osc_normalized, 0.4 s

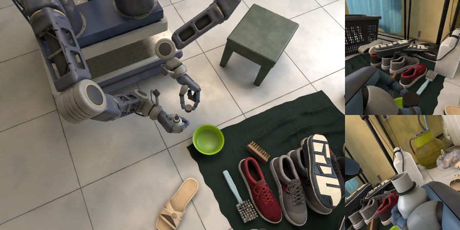R 633 146 165, 35 92 -16, 93 -35 3, 0, tips 13 36 100, 18 42 102, 5 35 100, -9 38 99. L 609 162 259, 64 -42 -64, -55 -84 0, 12, tips 13 -22 105, 13 -55 105, 6 -38 53, -8 -36 47. Camera 912 -46 1015, -36 17 -92, 42 91 0

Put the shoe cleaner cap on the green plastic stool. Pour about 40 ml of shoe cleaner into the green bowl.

[0.000, -0.001, 0.000, 0.000, 0.000, 0.000, 1.00, 0.000, 0.000, 0.000, 0.000, 0.000, 0.000, 0.000, 0.000, 0.000, 0.000, 0.000, 0.000, -0.122, 0.707, 0.016, 0.010, -0.004, 0.308, 1.00, 0.000, 0.000, 0.000, 0.000, 0.000, 0.000, 0.000, 0.000, 0.000, 0.000, 0.000, 0.000]
